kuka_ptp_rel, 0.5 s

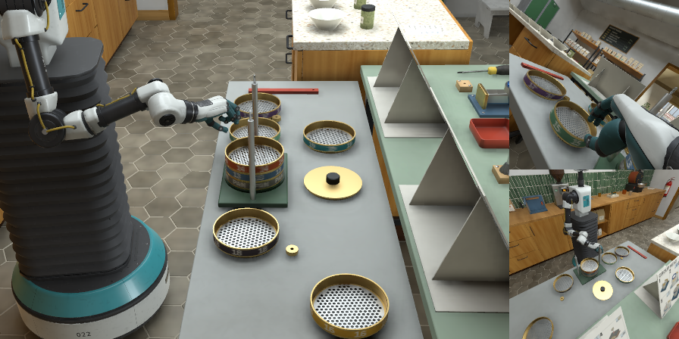R joints 2 17 110 44 -41 -26, 534 -220 81, 52 22 -83, 76 34 56, 22, tips 15 28 124, 24 65 125, 6 65 125, -10 40 66, -21 39 59. Torso joints 328. Base. Camera 471 -1723 878, 7 84 -54, 99 -10 -2

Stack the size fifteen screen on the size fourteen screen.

PTP_REL {A1 1.09, A2 -1.58, A3 -3.53, A4 2.74, A5 0.71, A6 -5.05}
